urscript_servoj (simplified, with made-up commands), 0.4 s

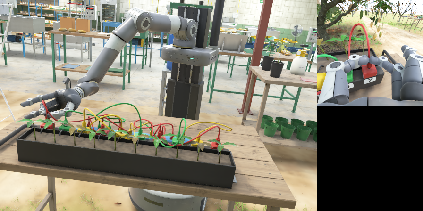R joints 16 78 -12 71 -10 -63 132, 909 -237 139, 98 3 -20, 3 -100 0, 0, tips 0 -16 159, 30 95 176, 0 7 160, -30 94 176. Torso joints 874. Base. Camera 1640 534 572, -87 -36 -34, -41 91 9
servoj([0.2737, 1.3639, -0.2066, 1.2310, -0.1804, -1.0991, 2.3076])
rq_move(255)
set_thumb([0.000, -0.016, 0.159])
set_index([0.030, 0.095, 0.176])
set_middle([0.000, 0.007, 0.160])
set_ring([-0.030, 0.094, 0.176])
set_torso([0.874])
set_base([0.000, 0.000, 0.0000])

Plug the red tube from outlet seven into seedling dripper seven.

servoj([0.2741, 1.4144, -0.2236, 1.2028, -0.1651, -1.1135, 2.3156])
rq_move(254)
set_thumb([0.000, -0.011, 0.156])
set_index([0.030, 0.110, 0.168])
set_middle([0.000, 0.002, 0.157])
set_ring([-0.030, 0.110, 0.168])
set_base([0.000, 0.000, 0.0001])
